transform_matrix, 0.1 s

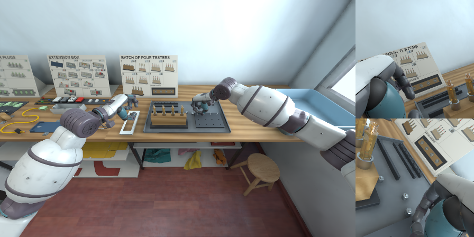R 797 -131 32, 1 1 -100, 77 64 1, 0, tips 24 49 134, 27 67 136, 9 54 93. L 703 218 134, 45 -40 -80, -85 7 -51, 10, tips 24 -36 133, 26 -80 135, 9 -54 92. Base. Head 0 45. Camera 231 0 545, 71 0 -71, 0 -100 0
right matrix: -0.643 0.766 0.006 0.797 0.766 0.643 0.006 -0.131 0.001 0.009 -1.000 0.032; gripper: 0.000; thumb: 0.024 0.049 0.134; index: 0.027 0.067 0.136; middle: 0.009 0.054 0.093
left matrix: -0.260 -0.854 0.450 0.703 -0.916 0.070 -0.395 0.218 0.306 -0.515 -0.801 0.134; gripper: 0.010; thumb: 0.024 -0.036 0.133; index: 0.026 -0.080 0.135; middle: 0.009 -0.054 0.092
base: 0.000 0.000 0.000
head: 0.000 0.786

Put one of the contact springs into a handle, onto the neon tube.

right matrix: -0.643 0.766 0.006 0.797 0.766 0.643 0.006 -0.131 0.001 0.009 -1.000 0.033; thumb: 0.025 0.050 0.132; index: 0.028 0.065 0.134; middle: 0.009 0.054 0.090
left middle: 0.008 -0.054 0.092
